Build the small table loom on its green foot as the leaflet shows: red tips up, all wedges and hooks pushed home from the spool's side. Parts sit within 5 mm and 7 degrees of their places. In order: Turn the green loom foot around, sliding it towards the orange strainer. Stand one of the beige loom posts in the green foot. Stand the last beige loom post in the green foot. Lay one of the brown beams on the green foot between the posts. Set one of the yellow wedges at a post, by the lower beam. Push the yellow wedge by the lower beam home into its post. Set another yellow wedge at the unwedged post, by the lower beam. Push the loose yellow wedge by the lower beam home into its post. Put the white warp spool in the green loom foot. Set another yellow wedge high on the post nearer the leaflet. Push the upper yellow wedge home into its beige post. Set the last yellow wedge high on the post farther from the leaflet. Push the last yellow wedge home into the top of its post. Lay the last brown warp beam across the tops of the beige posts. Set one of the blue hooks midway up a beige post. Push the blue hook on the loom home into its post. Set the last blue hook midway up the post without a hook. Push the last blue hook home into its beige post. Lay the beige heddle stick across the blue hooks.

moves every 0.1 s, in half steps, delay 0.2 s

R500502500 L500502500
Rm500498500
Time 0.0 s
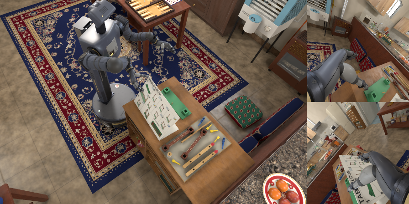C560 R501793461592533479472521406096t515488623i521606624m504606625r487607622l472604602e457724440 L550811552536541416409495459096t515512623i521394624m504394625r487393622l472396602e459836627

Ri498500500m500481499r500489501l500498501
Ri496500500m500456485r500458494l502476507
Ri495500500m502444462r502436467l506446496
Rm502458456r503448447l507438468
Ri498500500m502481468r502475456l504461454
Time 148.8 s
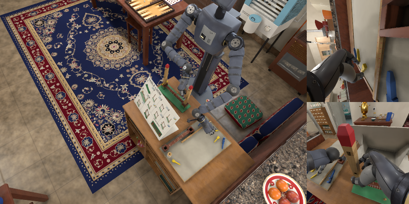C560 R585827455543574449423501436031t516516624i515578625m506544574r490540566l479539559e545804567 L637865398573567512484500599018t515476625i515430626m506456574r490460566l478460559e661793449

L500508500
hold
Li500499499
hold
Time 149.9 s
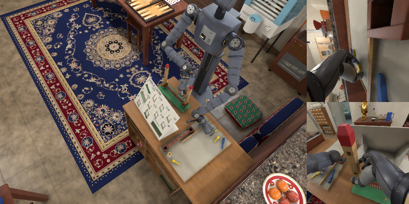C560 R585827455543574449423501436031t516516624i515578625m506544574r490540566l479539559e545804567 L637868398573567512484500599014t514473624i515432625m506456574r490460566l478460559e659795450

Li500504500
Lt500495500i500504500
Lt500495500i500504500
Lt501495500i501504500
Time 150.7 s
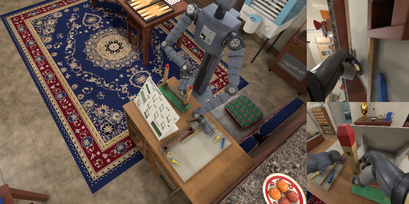C560 R585827455543574449423501436031t516516624i515578625m506544574r490540566l479539559e545804567 L637868398573567512484500599005t515467625i515437626m506456574r490460566l478460559e659795450

Lt501494498i501505498m500500497r500500497
Lt501495499i501504499m500500497r500500497l500500498
L500496500m500500497l500500498
L500488500m500500497r500499497l500499498
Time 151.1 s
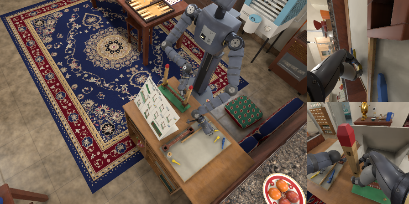C560 R585827455543574449423501436031t516516624i515578625m506544574r490540566l479539559e545804566 L637868398573567512484500599005t515467624i515438625m506456571r490460562l479460556e659795450

L500472500m500500497l500499498
L500460500e520472482
L500450500
L500448500
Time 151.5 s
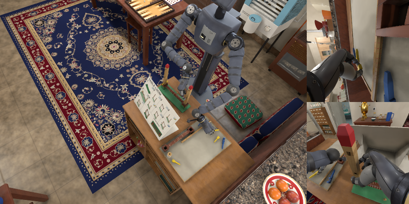C560 R585827455543574449423501436031t516516624i515578625m506544574r490540566l479539559e545804567 L637864399573567512484500599005t515467624i516437625m507456567r490459559l478459554e661793449

L500466500
hold
hold
hold
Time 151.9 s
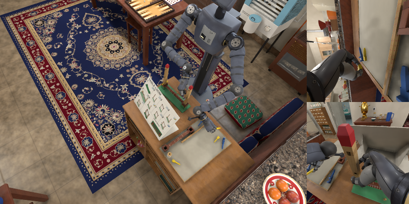C560 R585827455543574449423501436031t516516624i515578625m506544574r490540566l479539559e545804567 L637855399573567512484500599005t515467624i516437625m507456566r490459559l478459553e665788446

hold
R501504502t500504500i500496500 L500484500
R502508504498498501500 L498466501500502500500
R502506504t500504500i500496500 L497462503500512500500
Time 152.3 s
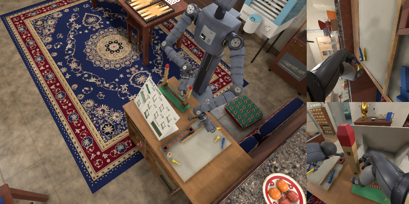C560 R585827455543574449423501436030t516516624i515578625m506544574r490540566l479539559e545804567 L637854399573567512484500599005t515467624i516437625m507456566r490459559l478459553e665788446

Rt500504500i500496500 L494466507500524500500
L494472511500532500500
R500502500t500503500i500496500 L493478514500536500500
Rt500503500i500497500 L491482515500536500500
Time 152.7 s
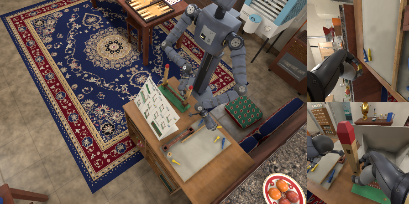C560 R585828456544574449424500435023t516521624i515573625m506544574r490540566l479539559e545804567 L636846399574567502497500600005t515467624i516437625m507456566r490459559l478459553e671784444

Rt499503500i499497500 L488484517500536500500
Rt499503500i499497500 L487486519498536501500
Rt500503500i500496500 L488486521498536501500
Rt500504500i500496500 L487486524500536500500e530472498
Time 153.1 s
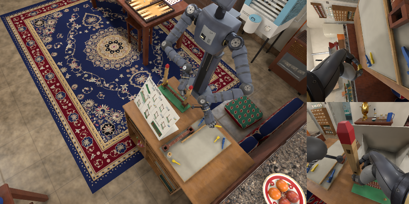C560 R585828456544574449424500435018t515524624i515570625m506544574r490540566l479539559e545804567 L634841402572567481525501597005t515467624i516437625m507456566r490459559l478459553e679780443

Ri500496500 L485486526500536500500
R500508500t500504500i500496500 L484488527500534500500
R500514500t500504500i501496500 L483490530500534500500
Ri501496500 L484492533500536500500
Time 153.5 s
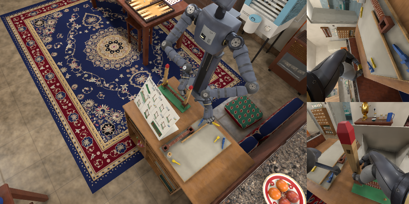C560 R585828456544574449424500435012t515528624i515565625m506544574r490540566l479539559e545804567 L631838407563567462551501586005t515467624i516437625m507456566r490459559l478459553e686775443

Rt499500500i500499500 L485494535500536500500
Rt501515495i502484495m500500499r500500499l500501499 L484496538500536500500
Rt503530487i505470486m500500497r500500497l500500498 L486498541500536500500
Rt505540479i508462478l501500497 L487500545498536501500
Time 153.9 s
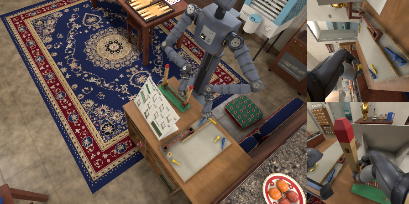C560 R585829456544574449424500435010t515529624i516564626m506544574r490540566l479539559e546805568 L626836413551567446572502569005t515467624i516437625m507456566r490459559l478459553e692772444

Rt505538481m500500497r500500497l501500497 L486504548498536501500
Rt504537481i507465480m500500497r500500497 L486506552500536500500
Rm500500497r500500497l500500498 L487508554500536500500
R501508502i507465480m500500497r500500497l500500498 L489512558500536500500
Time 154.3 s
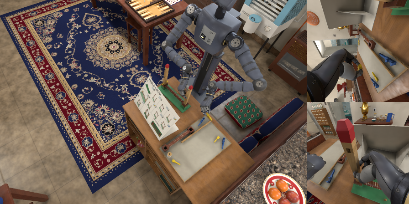C560 R585829455543574448424500435002t516534623i516559624m506544571r490540562l479539556e545804568 L623835423533566433589502546005t515467624i516437625m507456566r490459559l478459553e698769446

L489514562500536500500
Rm500500497r500501497l500501498 L489516564500536500500
L489516564500536500500
L489518564500536500500
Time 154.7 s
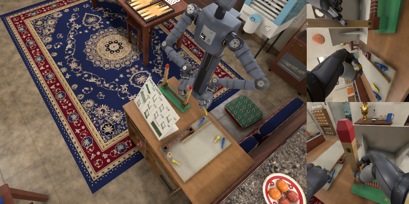C560 R585829456543574448424499436002t516535623i516559624m506544567r490540559l479539554e546805568 L619837437513566426598502520005t515467624i516437625m507456566r490459559l478459553e701769447

Rm500500497r499501499l500501498 L491520563500536500500
L491522563500536500500
R501508502502500499500 L490522560500536500500e500498500
Rm500501499r500501499l500501499 L491522557500536500500
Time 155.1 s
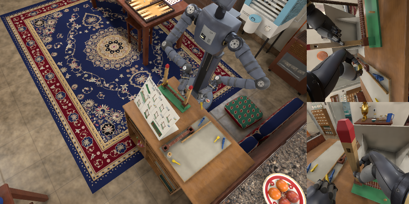C560 R585829456543574448424499436002t516535623i516559624m507544564r490541557l478541552e546805568 L616841451493566425600502492005t515467624i516437625m507456566r490459559l478459553e704769449

L489520553501536502500i500506498r500499500
L491520548500536500500
L490518542500536500500
L489518534500536500500i501505499
